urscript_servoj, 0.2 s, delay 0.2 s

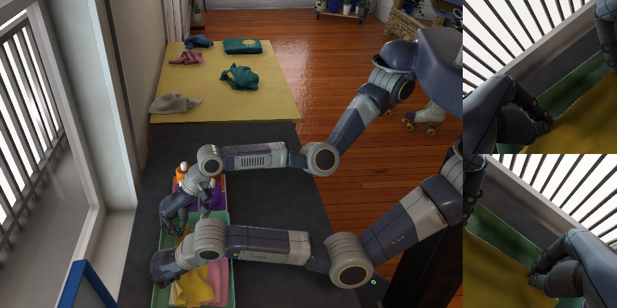R joints -29 61 39 37 -23 -57 -1, 698 17 58, -5 15 -99, 99 16 -3, 0, tips 16 41 125, 23 48 125, 7 53 126, -10 43 56, -22 42 51. L joints 4 52 -8 48 18 -66 -5, 698 159 60, -5 -15 -99, -99 14 3, 0, tips 15 -40 125, 23 -45 124, 8 -49 126, -10 -43 56, -22 -41 51. Torso joints 556. Base. Camera 579 713 848, -4 -80 -60, -100 5 0
servoj([-0.5122, 1.0733, 0.6741, 0.6482, -0.4099, -0.9890, -0.0258]) # right
rq_move(255) # right
set_thumb([0.016, 0.041, 0.125]) # right
set_index([0.023, 0.048, 0.125]) # right
set_middle([0.007, 0.053, 0.126]) # right
set_ring([-0.010, 0.043, 0.056]) # right
set_little([-0.022, 0.042, 0.051]) # right
servoj([0.0764, 0.9079, -0.1326, 0.8451, 0.3198, -1.1497, -0.0928]) # left
rq_move(255) # left
set_thumb([0.015, -0.040, 0.125]) # left
set_index([0.023, -0.045, 0.124]) # left
set_middle([0.008, -0.049, 0.126]) # left
set_ring([-0.010, -0.043, 0.056]) # left
set_little([-0.022, -0.041, 0.051]) # left
set_torso([0.556])
set_base([0.000, 0.000, 0.0000])

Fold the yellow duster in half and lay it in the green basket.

servoj([-0.5038, 1.0800, 0.6719, 0.6270, -0.4120, -0.9772, -0.0228]) # right
set_thumb([0.017, 0.062, 0.117]) # right
set_index([0.021, 0.041, 0.122]) # right
set_middle([0.005, 0.043, 0.121]) # right
servoj([0.0748, 0.9133, -0.1323, 0.8295, 0.3201, -1.1396, -0.0953]) # left
set_thumb([0.017, -0.061, 0.117]) # left
set_index([0.021, -0.039, 0.122]) # left
set_middle([0.005, -0.040, 0.121]) # left
set_little([-0.021, -0.041, 0.052]) # left
set_base([0.000, 0.000, -0.0001])
